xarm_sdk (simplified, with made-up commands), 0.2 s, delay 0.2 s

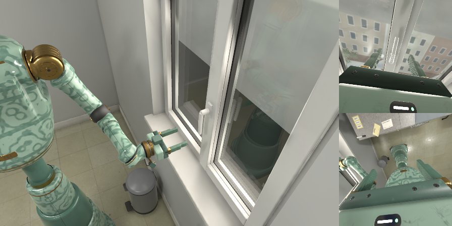R 348 24 1647, 0 0 -100, 0 -100 0, 110. L 324 622 1325, 1 100 1, -100 1 1, 72. Camera 872 330 2030, -67 31 -68, 43 90 -2
right.set_servo_cartesian([347.8, 24.2, 1647.0, -179.9, 0.1, -0.1])
right.set_gripper_position(850)
left.set_servo_cartesian([323.7, 622.2, 1324.7, 32.1, 89.4, 121.5])
left.set_gripper_position(553)

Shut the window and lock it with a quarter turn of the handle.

finish()
